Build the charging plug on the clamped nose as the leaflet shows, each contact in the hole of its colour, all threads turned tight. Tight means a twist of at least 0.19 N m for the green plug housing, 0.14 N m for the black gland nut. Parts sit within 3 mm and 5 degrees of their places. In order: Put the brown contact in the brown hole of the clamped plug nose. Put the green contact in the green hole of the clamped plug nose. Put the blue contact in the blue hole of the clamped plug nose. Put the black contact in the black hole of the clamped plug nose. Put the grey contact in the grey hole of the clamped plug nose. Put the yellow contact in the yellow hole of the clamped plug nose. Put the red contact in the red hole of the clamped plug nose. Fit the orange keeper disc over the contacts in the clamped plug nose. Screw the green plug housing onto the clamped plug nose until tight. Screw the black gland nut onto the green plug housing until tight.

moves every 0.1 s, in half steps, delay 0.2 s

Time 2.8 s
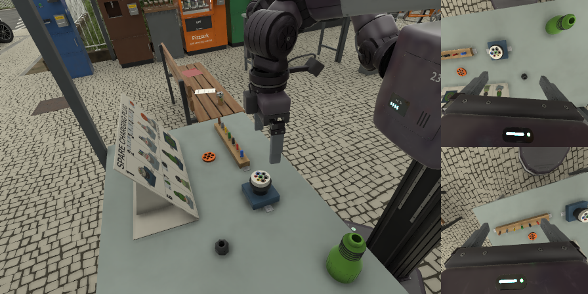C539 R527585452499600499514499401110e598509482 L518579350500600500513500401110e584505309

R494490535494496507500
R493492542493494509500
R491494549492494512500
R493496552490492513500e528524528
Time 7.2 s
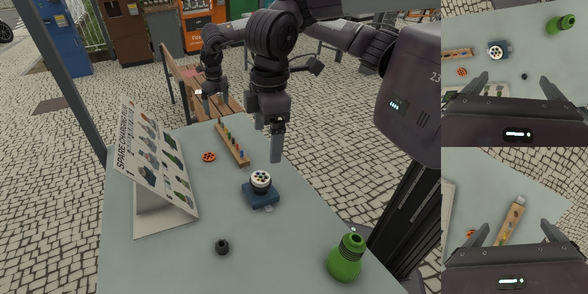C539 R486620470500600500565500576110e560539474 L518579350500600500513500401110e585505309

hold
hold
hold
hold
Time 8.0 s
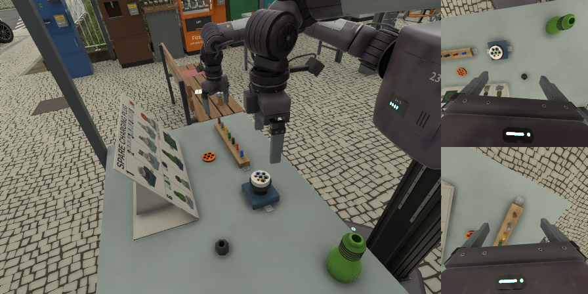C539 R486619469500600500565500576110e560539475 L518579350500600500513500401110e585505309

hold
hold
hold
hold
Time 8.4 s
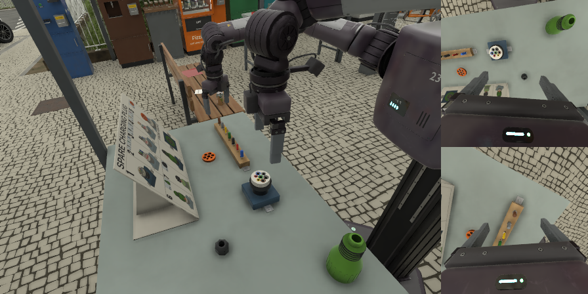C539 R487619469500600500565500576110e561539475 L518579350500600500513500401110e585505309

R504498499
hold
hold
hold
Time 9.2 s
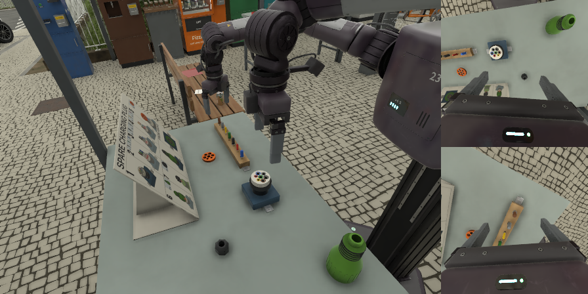C539 R487619469500600500565500576110e561539475 L518579350500600500513500401110e585505309

R504520499500500500460 L516510474500494500500
R504542499500500500460 L529524450500488500500
R506554498500500500460e490520496 L539534431500482500500
R503554497 L546538420500478500500
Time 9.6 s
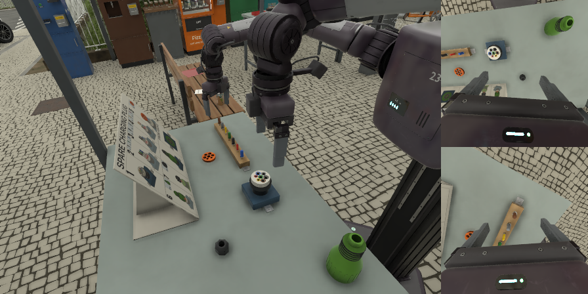C539 R487624470500600500565500576110e560541475 L521581345500600500517500401110e586506302

R504546499500500500460 L548540414500478500500e529520415
R504534499500500500460 L550542414500478500500e535520421
R504518499501500502460 L550542415500478500500e538524427
R504504500501500502471 L547540419500478500500e538528433
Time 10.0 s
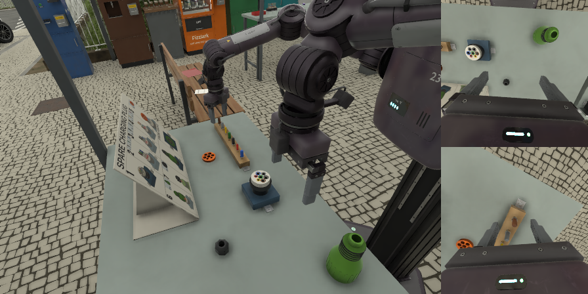C539 R487635469500600500565500576053e559545475 L531591327500600500533500406110e593510283

R504496499500500500500 L540534428500482500500
L533526442500486500500
L520514468
L507504491
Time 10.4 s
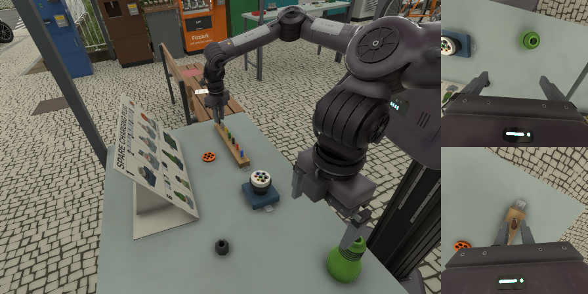C539 R487635469500600500565500576024e559545476 L539598311500600500546500411110e601516270

hold
hold
hold
hold
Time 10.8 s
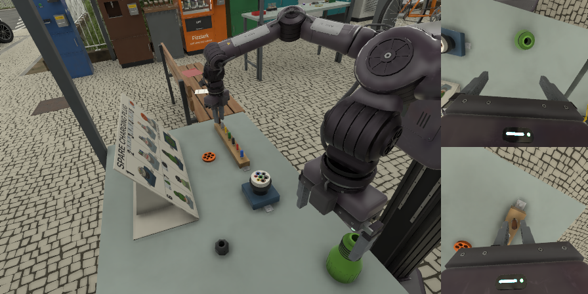C539 R487635470500600500565500576024e559545475 L540599310500600500547500412110e602516269

L503498497
hold
L504498499500498500500
hold
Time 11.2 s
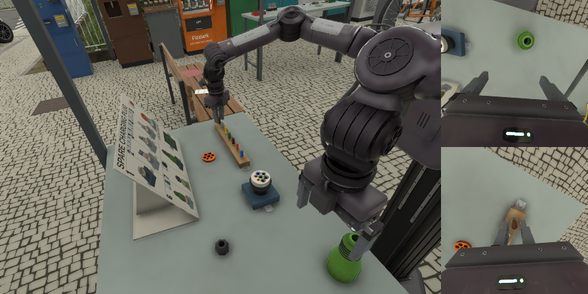C539 R487635469500600500565500576024e559545476 L540599310500600500547500412110e602516269

L504498499
hold
R504498499500500500476
hold
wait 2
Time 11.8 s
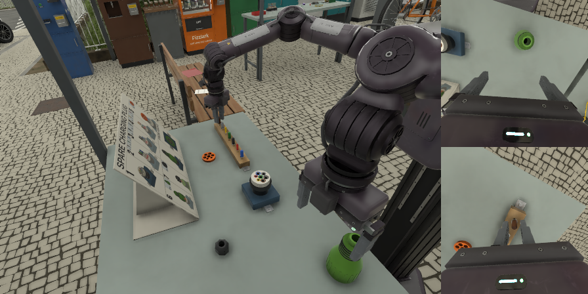C539 R487635469500600500565500576024e559545476 L540599310500600500547500412110e602516269

hold
hold
R502482499
R502454499
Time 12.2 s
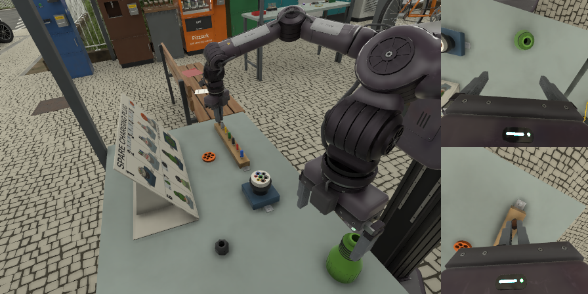C539 R487635469500600500565500576010e559545476 L540599310500600500547500412110e602516269

R506426493
R509408484
R517414461
R525436432e506462487
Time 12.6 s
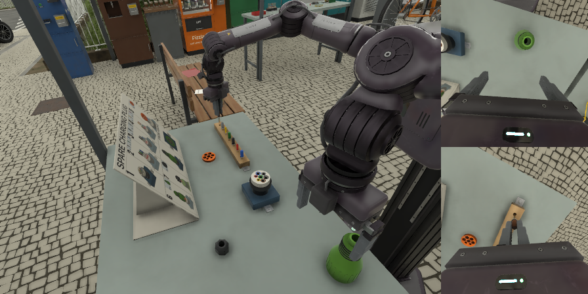C539 R487621468500600500565500576010e561539475 L540599310500600500547500412110e602516269

R532460412e505464485
R534480402e502474484
R535492398e498476479
R535494398e492480475
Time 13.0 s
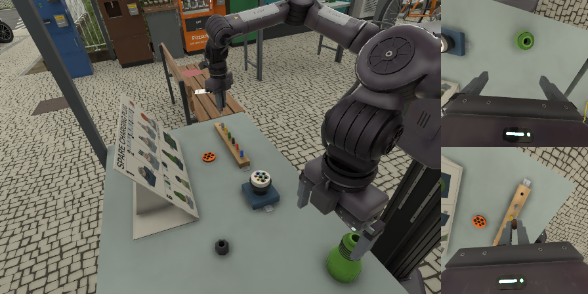C539 R493612451500600500565500576010e563532474 L540599310500600500547500412110e602516269

R536494400e487488473
R536494400e487486467
R536494400e487478458
R536494400e484482455
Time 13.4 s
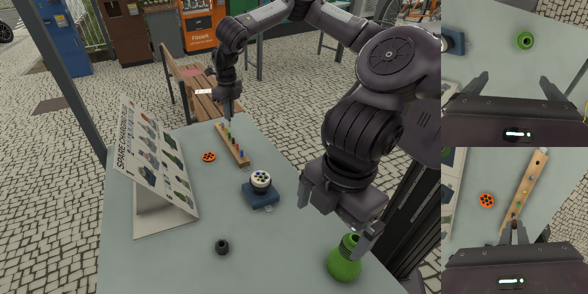C539 R500611428500600500565500576010e562528469 L540599310500600500547500412110e602516269

R536494400e481490452
R536494400e479492448
R536494400e485484439
R536494402e487482434
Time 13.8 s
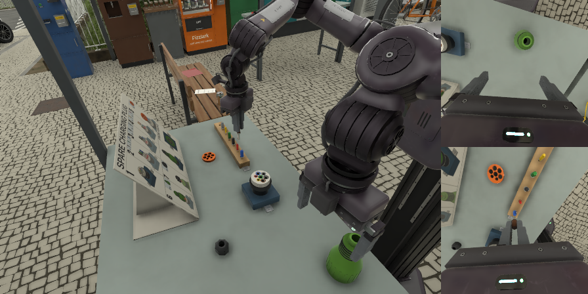C539 R508610406500600500565500576010e559524459 L540599310500600500547500412110e602516269

R536492400e486490432
R536494400
R534494402
R532494408
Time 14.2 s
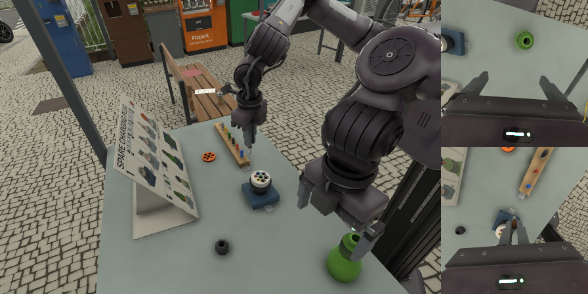C539 R515608384500600500565500576010e556521445 L540599310500600500547500412110e602516269

R527504427e500492435
R519520451e502494452
R510520477
R505512496
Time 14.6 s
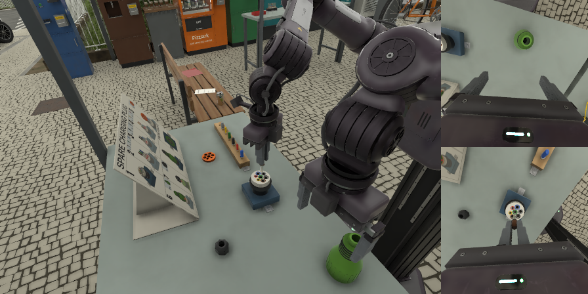C539 R521610367500600500565499576010e555520432 L540599309500600500547500412110e602516269

hold
R501498504
hold
R503504501
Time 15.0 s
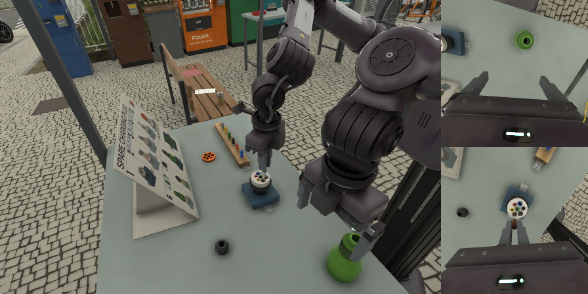C539 R521612366500600500565500576010e555521431 L540599310500600500547500412110e602516269

R500516506
R500526506
R500528506
R501526504
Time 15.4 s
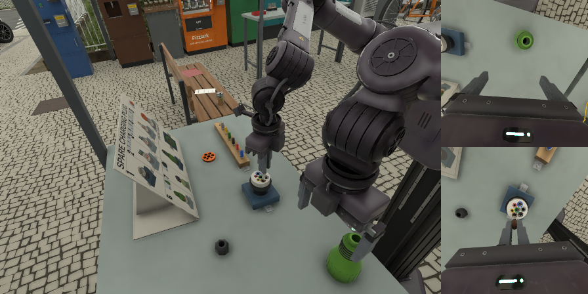C539 R521615366500600500565500576010e554523431 L540599310500600500547500412110e602516269

R503524501
R503520501
R503516503
R501510504
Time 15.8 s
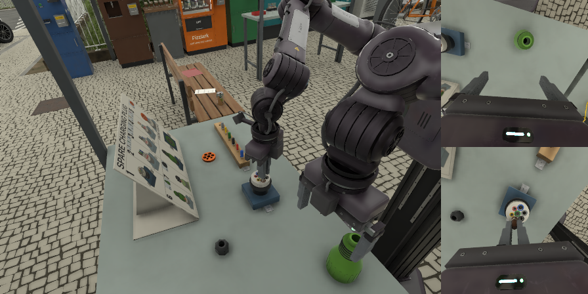C539 R521621366500600500565500576010e552526431 L540599310500600500547500412110e602516269

hold
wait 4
R502500506
hold
hold
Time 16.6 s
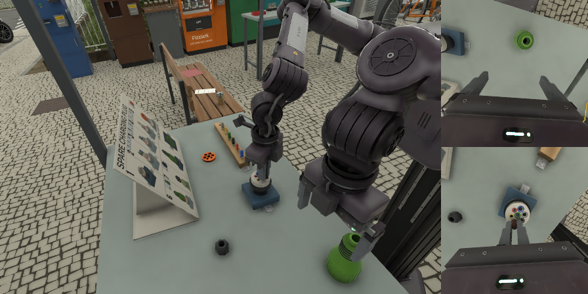C539 R521622367500600500565500576010e552526431 L540599310500600500547500412110e602516269

R501500504501500502511
hold
R500500504502500499500
hold
